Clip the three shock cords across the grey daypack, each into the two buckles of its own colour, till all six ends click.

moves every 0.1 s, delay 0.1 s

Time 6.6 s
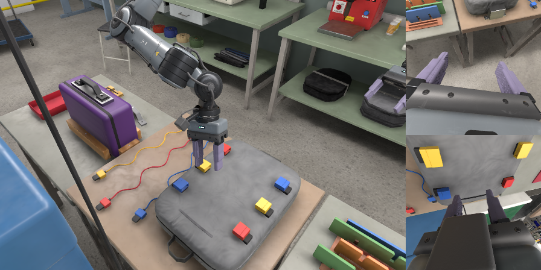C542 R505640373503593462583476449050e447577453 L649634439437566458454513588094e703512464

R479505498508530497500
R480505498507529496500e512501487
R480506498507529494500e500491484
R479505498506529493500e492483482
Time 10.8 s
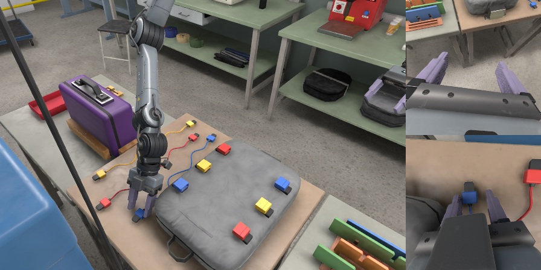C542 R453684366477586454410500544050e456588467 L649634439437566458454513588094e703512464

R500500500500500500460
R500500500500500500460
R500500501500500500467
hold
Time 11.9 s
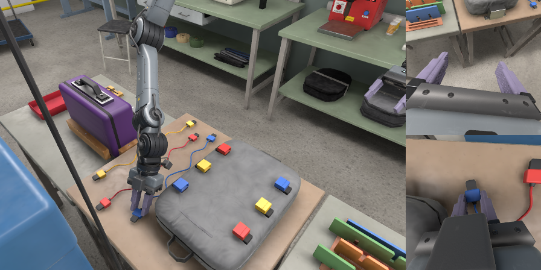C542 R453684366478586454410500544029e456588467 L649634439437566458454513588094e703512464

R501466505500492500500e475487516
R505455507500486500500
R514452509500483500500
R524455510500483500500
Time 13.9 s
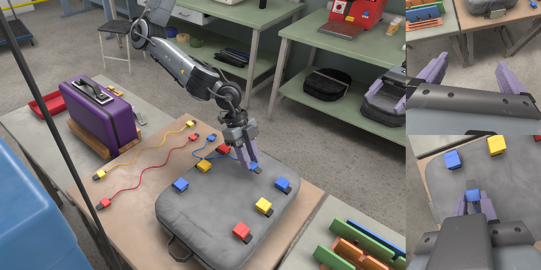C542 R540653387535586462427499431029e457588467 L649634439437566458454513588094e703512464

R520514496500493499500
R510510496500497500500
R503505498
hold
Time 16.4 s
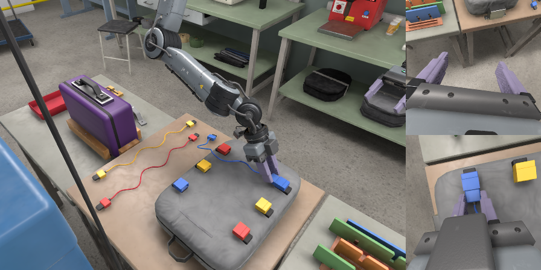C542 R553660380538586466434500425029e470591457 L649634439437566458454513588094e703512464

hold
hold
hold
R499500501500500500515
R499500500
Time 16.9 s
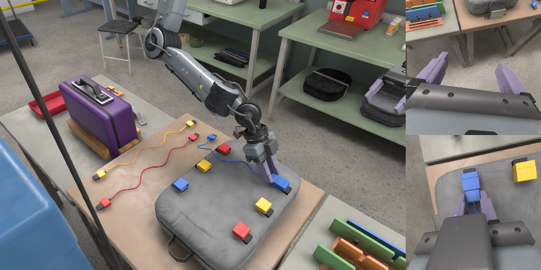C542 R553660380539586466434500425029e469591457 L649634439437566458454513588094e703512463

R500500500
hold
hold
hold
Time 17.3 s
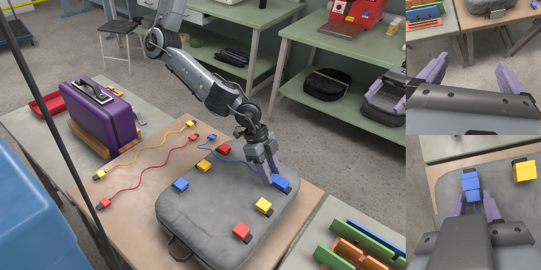C542 R553660380539586466434500425038e470591457 L649634439437566458454513588094e703512463

hold
hold
R496493506
R492486513500502500500
R486484522500508500500
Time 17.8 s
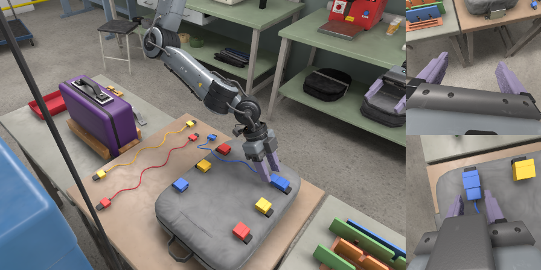C542 R553658381539586466434500425044e469591458 L649634439437566458454513588094e703512464

R482485529499515500506
R480489533499518500500
R479492534499518499500
R478495534499519499500
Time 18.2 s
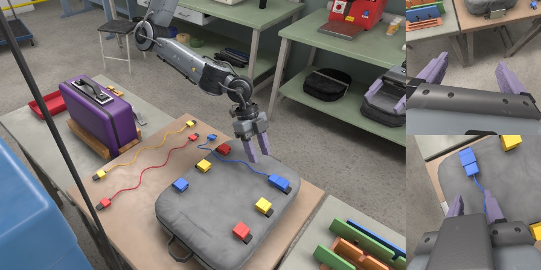C542 R544651395530585458419500442044e459590471 L649634439437566458454513588094e703512463

R478497534499519500500
R479500535499519500500
R478502534499519499500
R477505534499519500500e491494506
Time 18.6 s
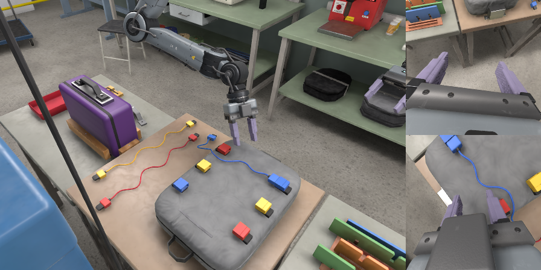C542 R536650408519585450407500464050e450586482 L649634439437566458454513588094e703512463

R477507534499519500500e499499505
R477511533499520500500
R478514533499520501500
R479516532499519501500
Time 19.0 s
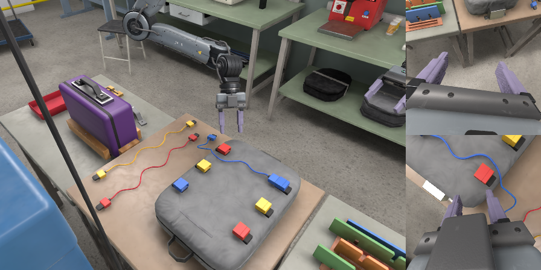C542 R524654426503584446400501496050e448585486 L649634439437566458454513588094e703512464

R480518531499519501500
R479520530498519501500e518507531
R482522529498519500500e521505539
R483523528499519500500e523502540
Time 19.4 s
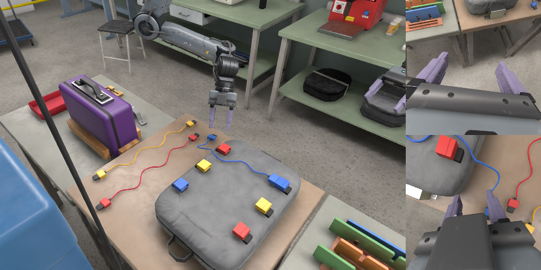C542 R515662439487583446403501524050e454588497 L649634439437566458454513588094e703512463

R484521525500517501500e523500536
R488516518500512501500e517500526
R493510511499507500500e511500515
R496505504499504500500e505500507
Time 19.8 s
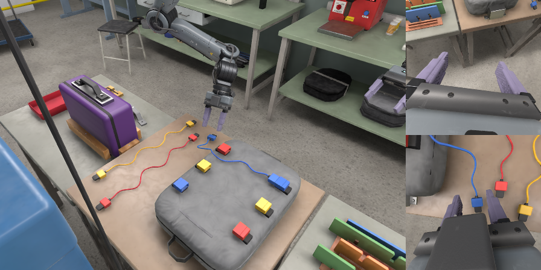C542 R509671449475583450410500545050e462588512 L649634439437566458454513588094e703512464

hold
hold
hold
R501509500
R501518500
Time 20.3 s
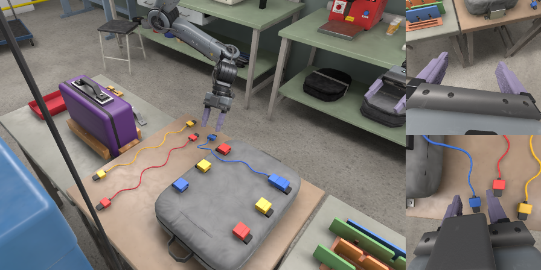C542 R508671450474583450412501547050e464588514 L649634439437566458454513588094e703512463

R501523500
R500524500
R500519500
R500512500
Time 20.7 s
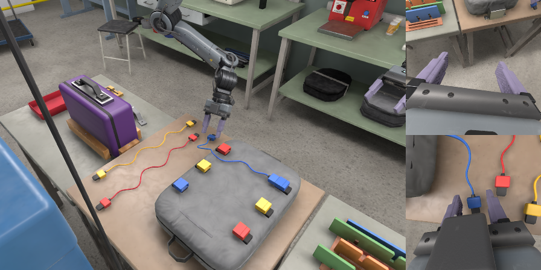C542 R509679450474582450412500547050e466590513 L649634439437566458454513588094e703512463

R500505500
hold
hold
R500500500500501500460
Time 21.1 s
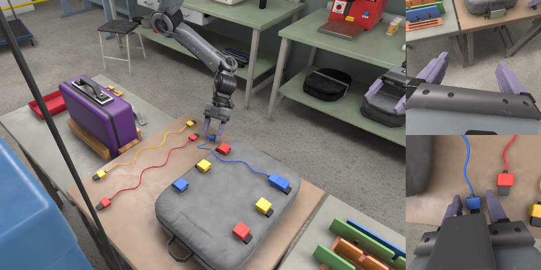C542 R509684449474583450412501547050e467591513 L649634439437566458454513588094e703512463

R500500500500501500460
R500500500500500500460
hold
hold
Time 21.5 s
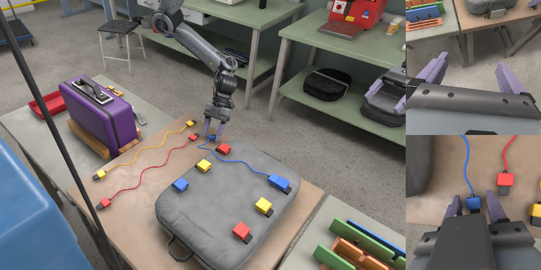C542 R508684449474583450412500547046e468591513 L649634439437566458454513588094e703512463

R501500500500500499461
hold
hold
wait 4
R499492495501499500500
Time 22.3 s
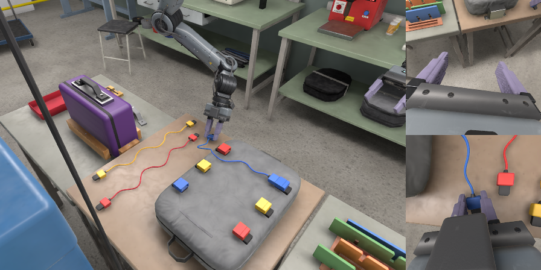C542 R509684449474583450412501547029e467590513 L649634439437566458454513588094e703512463

R498484489501497500500
R496474480502491500500e476493490
R496467473503485499500e464488484
R495464469503483498500e461484482
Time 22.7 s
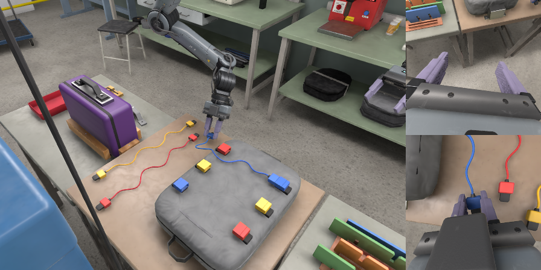C542 R508677445478584450409500541029e462589511 L649634439437566458454513588094e703512463

R496465468504482499500
R497468466504482499500
R496470464504483499500
R496474466503484499500
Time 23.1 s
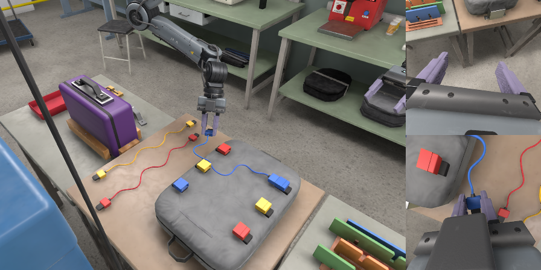C542 R507662431492587451401500516029e446581502 L649634439437566458454513588094e703512463

R497479470503486499500
R497483472503487499500
R496485471503488500500
R496487470503488500500
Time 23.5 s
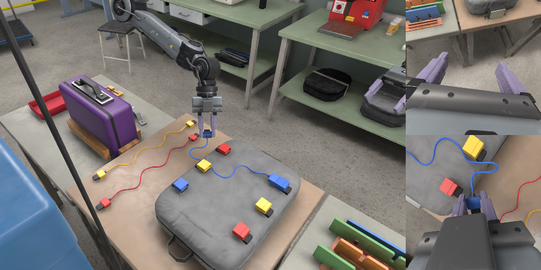C542 R505652417503589455400500493029e437575497 L649634439437566458454513588094e703512463

R496489466504486500500
R495491461505484501500e517518465
R494494456505483502500
R494497454505482502500
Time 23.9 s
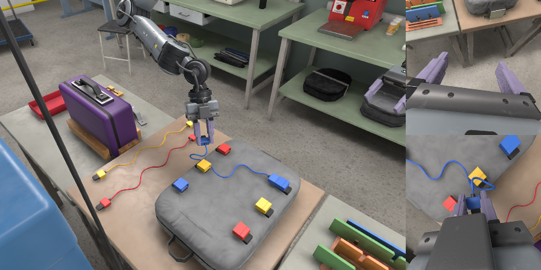C542 R503647404510591459403500476029e442581488 L649634439437566458454513588094e703512464

R494501455505482501500
R494504454504482502500
R494508455503482503500
R494514457503482503500
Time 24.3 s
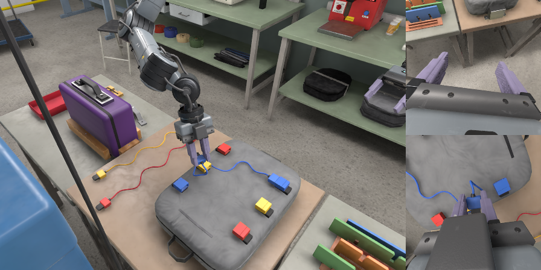C542 R500646381518594471415500448029e449583465 L649634439437566458454513588094e703512464

R494519463503484502500
R495523474502486502500
R496523485501490502500
R497518494500495501500
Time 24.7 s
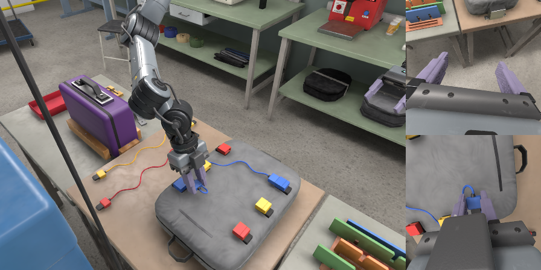C542 R498654365521596480430500428029e456579447 L649634439437566458454513588094e703512464

R498511498
R500505500
R500502501
hold
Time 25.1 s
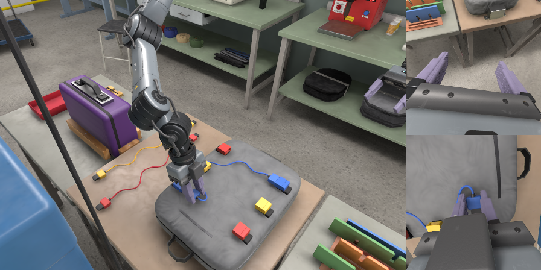C542 R498660363521596481434500425029e457579445 L649634439437566458454513588094e703512464

hold
hold
R499501501
R497502503
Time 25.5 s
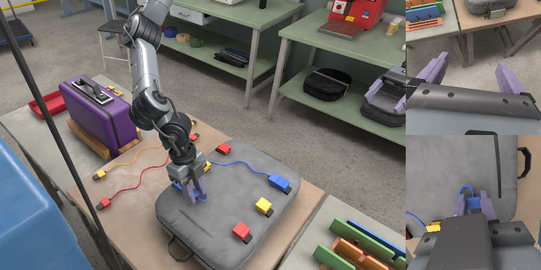C542 R497660363521596481434500425029e457579445 L649634439437566458454513588094e703512464

R494501506
R492500507
R491500508
R491500508501500501500
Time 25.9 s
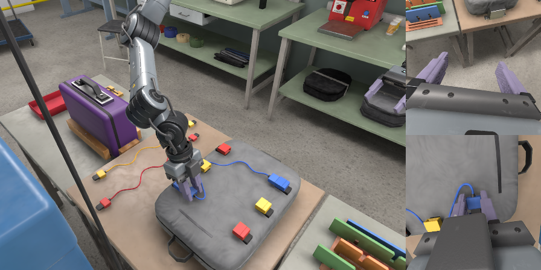C542 R495660365521596481434500425029e455579447 L649634439437566458454513588094e703512464

R490501509502500502500
R489502509502500502500
R487503511503500503500
R485504512504500504500
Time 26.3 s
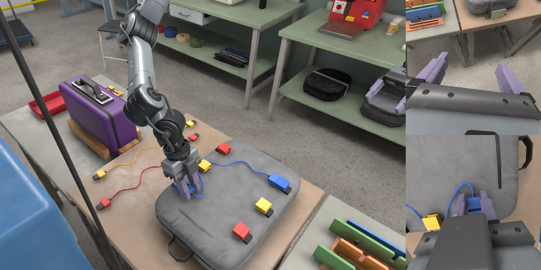C542 R493660367521596481434500425029e453579449 L650633438438566458454513588094e703512464

R487504511
R487504511503500504500
hold
hold
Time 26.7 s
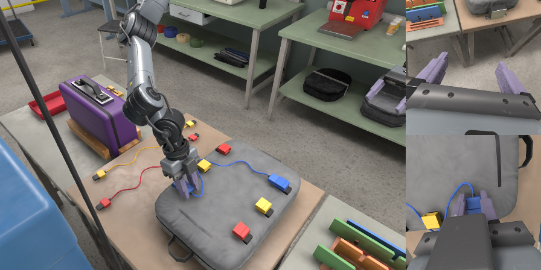C542 R493660367521596481434500425029e453579450 L650633438438566458454514588094e703512464

R492503506502500502500
R497501502501500501500
R499501500
R501501498501500501500
R501500498500500500500
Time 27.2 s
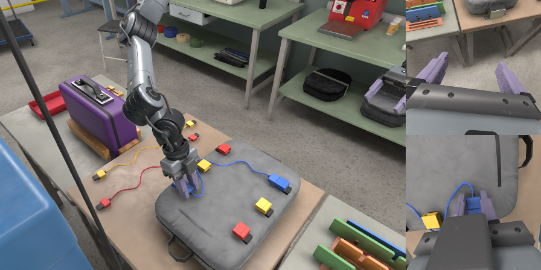C542 R493660367521596481434500425029e453579449 L649634439437566458455513588094e703512463

hold
hold
R500500499500500500514
R499500500
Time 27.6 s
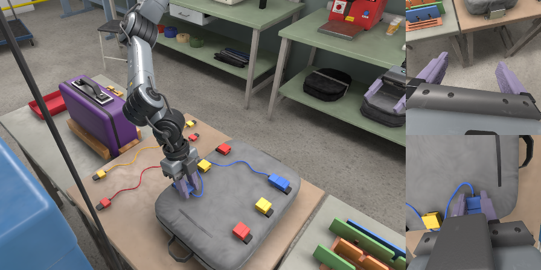C542 R493660367521596482434500425029e454579449 L649634439437566458454513588094e703512464

hold
hold
hold
hold
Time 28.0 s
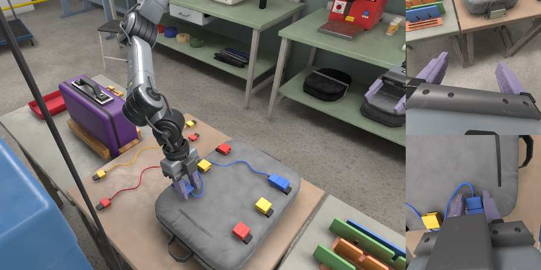C542 R493660367521596482434500425043e454579449 L649634439437566458454513588094e703512464

hold
hold
R498491500
R495482501499502500500
R487479501499508499500
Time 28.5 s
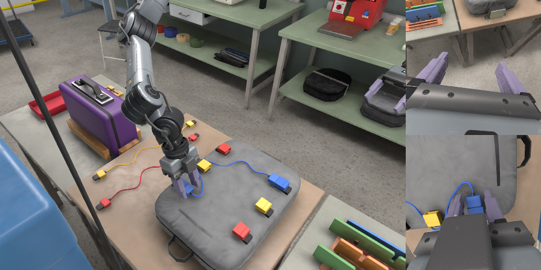C542 R492657367521596481434500425043e453579449 L649634439437566458454513588094e703512464

R480480503499514498507
R474484503498517498500
R471490503497518498500
R471495504497518498500
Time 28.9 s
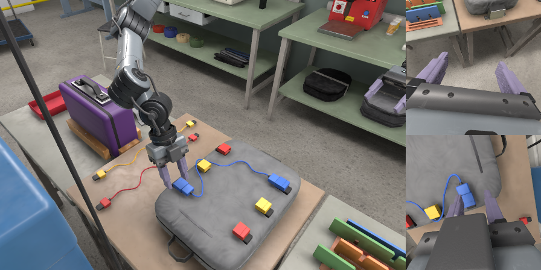C542 R483650368518595475419500441049e447578455 L649634439437566458454513588094e703512464

R470497504498518499500
R469499503498518499500
R469501503497518499500
R469503504497518499500
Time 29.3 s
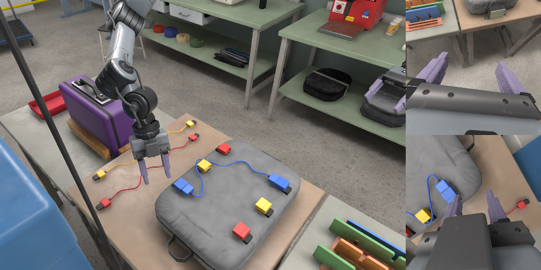C542 R471649369513594468407500463050e442577464 L649634439437566458454513588094e703512464

R469504504497518499500
R468505504497518500500
R469506505497517500500
R470507504497517500500
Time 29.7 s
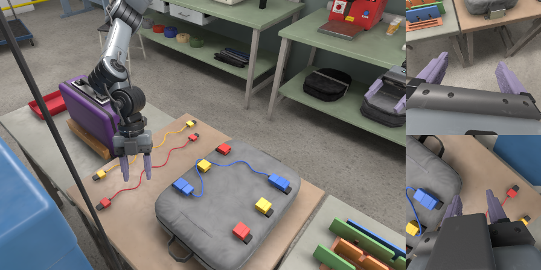C542 R455651371503592461400500493050e439576472 L649634439437566458454513588094e703512464

R470509504497518501500
R471511504497518501500
R472512504496518501500
R473514504496518501500
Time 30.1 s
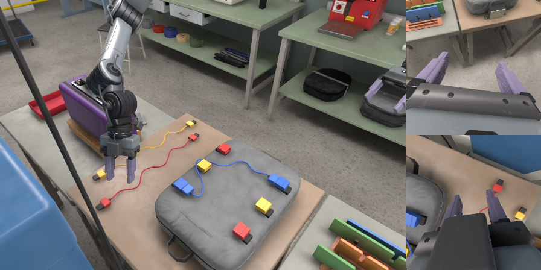C542 R444654373493590458401500516050e438577477 L649634439437566458454513588094e703512464

R474517504497518501500
R476520504497518501500
R479521503497518502500
R483522503498517502500
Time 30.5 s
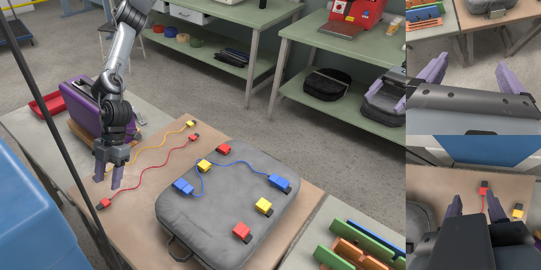C542 R431663374478588457411500546050e441579480 L649634439437566458454513588094e703512464

R487522502498515502500
R491517501498511502500
R495511502499507501500
R498505501
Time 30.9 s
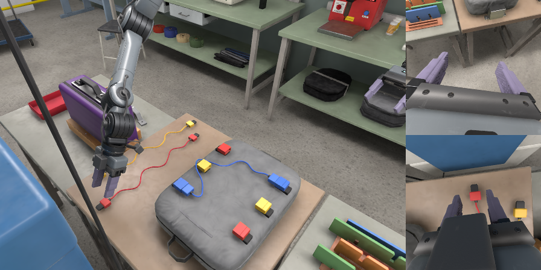C542 R425671375468586460422500563050e446583478 L649634439437566458454513588094e703512464

R500501500500501500500
hold
hold
R500509499
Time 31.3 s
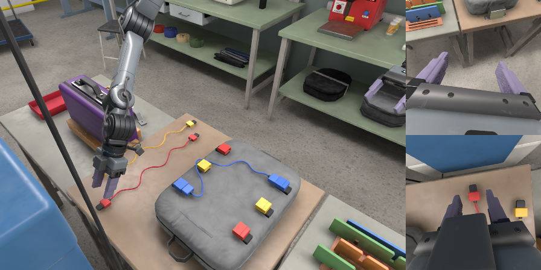C542 R425672375467586461424500565050e447584477 L649634439437566458454513588094e703512464

R500519499500501500500
R501524500
R501524500
R500518500
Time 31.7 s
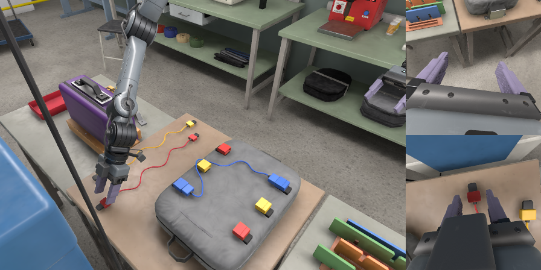C542 R425680375467586461424500565050e450585474 L649634439437566458454513588094e703512464

R500511500
R500505501
hold
R500500500
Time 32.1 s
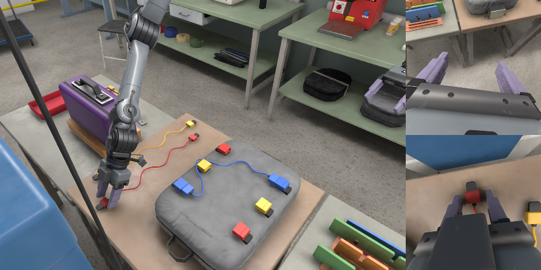C542 R425684375466586461424500565050e452586471 L649634439437566458454513588094e703512464

R500500500500500500460
R500500500500500500460
R500500500500500500460
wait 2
R500500500500500500460
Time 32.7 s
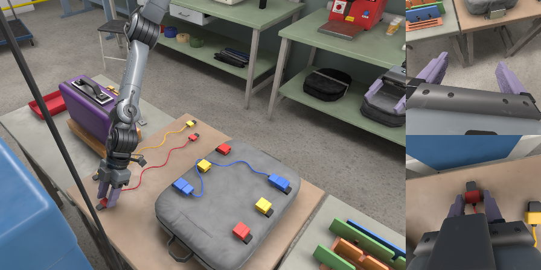C542 R425684375466586461424500565033e452586471 L649634439437566458454513588094e703512464

hold
hold
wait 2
R505493498500499500500
R511485496500497500500e492496507
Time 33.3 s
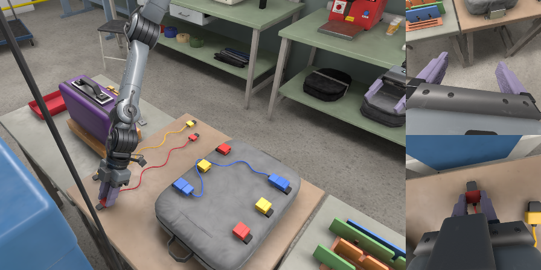C542 R426684375467586461424500565029e452586471 L649634439437566458454513588094e703512464

R518476494500491500500
R524470492500484500500
R527469491500481500500
R528469490500481500500
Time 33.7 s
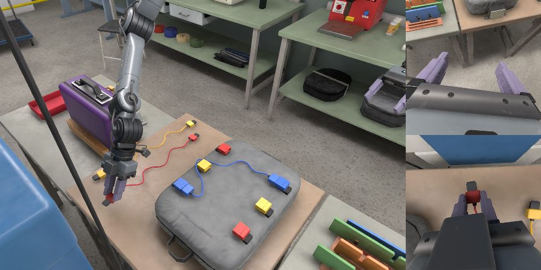C542 R433675373472586457416500554029e447584476 L649634439437566458454513588094e703512463

R530470490500482500500
R531471490500482500500
R533473490500481499500
R533475489500481499500
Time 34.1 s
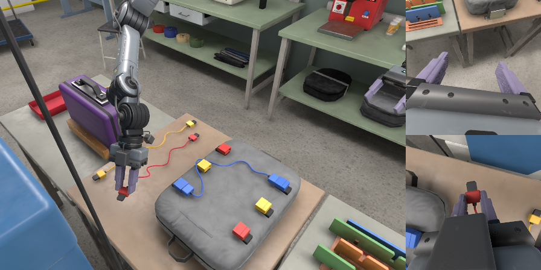C542 R448660368487586450403499525029e442580478 L649634439437566458454513588094e703512463

R535477489500481500500e495494489
R538480489500481500500
R539484489500482500500
R541489490501482500500
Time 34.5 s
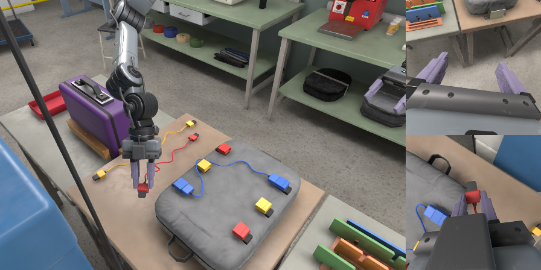C542 R464650364501586448400499496029e440578474 L649634439437566458454513588094e703512464

R542494490501481499500
R542499489500481499500
R542503489500482500500
R542505488500482500500
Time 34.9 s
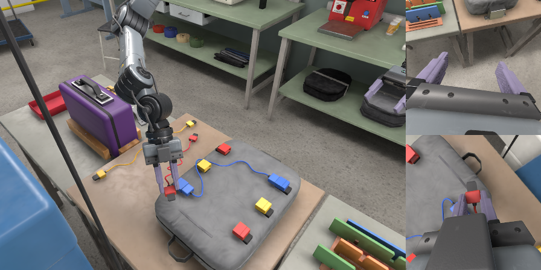C542 R483648359516586451405500468029e444579466 L649634439437566458454513588094e703512464

R541506487500481500500
R540509486500481500500
R538512485500482500500
R536514485500482500500
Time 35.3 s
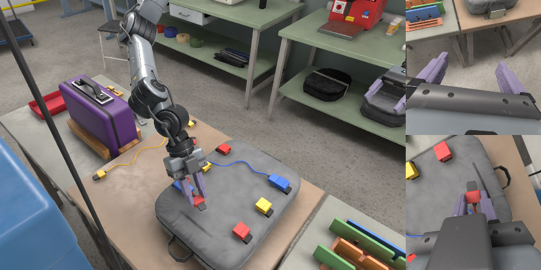C542 R501652354529586458418500443029e452581455 L649634439437566458454513588094e703512464

R531513486500484500500
R525512488500487500500
R517510492500492500500
R510507494
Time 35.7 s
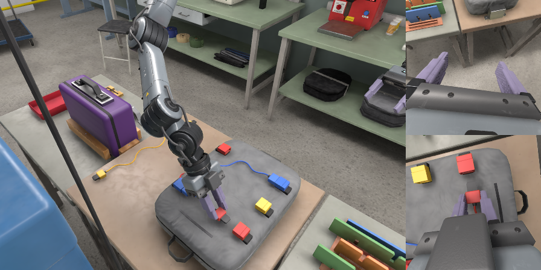C542 R514658348538586465433500426029e462580442 L649634439437566458454513588094e703512464

R505504497
hold
hold
hold
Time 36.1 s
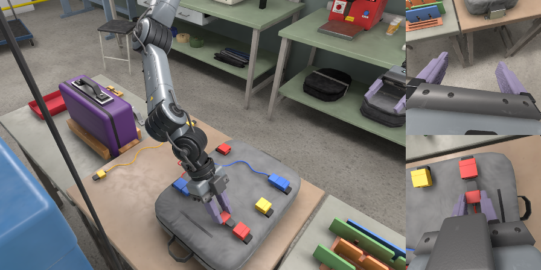C542 R516659347538586466434500425029e465580439 L649634439437566458454513588094e703512464

hold
hold
R501501499
R503501497
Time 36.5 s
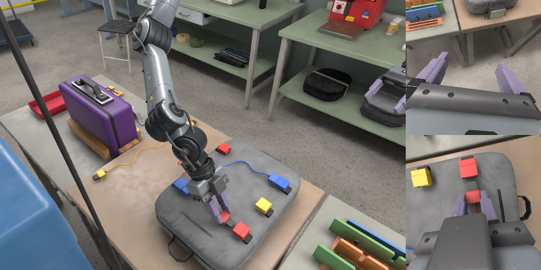C542 R516659347538586466434500425029e465580439 L649634439437566458454513588094e703512464

R507501494
R508500492
R508500492
R508500493
